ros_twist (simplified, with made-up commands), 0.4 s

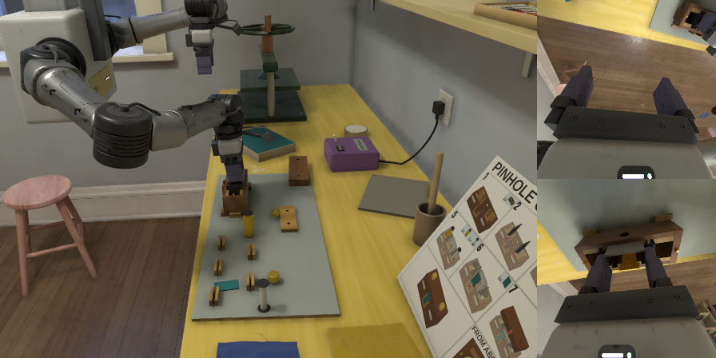R 468 -252 96, 9 0 -100, -5 -100 0, 53. L 395 -10 322, 0 0 -100, 0 -100 0, 94. Base. Camera 507 -1302 607, 4 89 -46, 100 -6 -3

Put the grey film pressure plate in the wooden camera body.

right_twist: {linear: {x: 0.002, y: -0.001, z: -0.011}, angular: {x: 0.00, y: 0.17, z: 0.00}}
right_gripper: {position: 0.047}
left_twist: {linear: {x: 0.000, y: 0.000, z: 0.000}, angular: {x: 0.00, y: 0.00, z: 0.00}}
left_gripper: {position: 0.094}
cmd_vel: {linear: {x: 0.000, y: 0.000}, angular: {z: 0.000}}
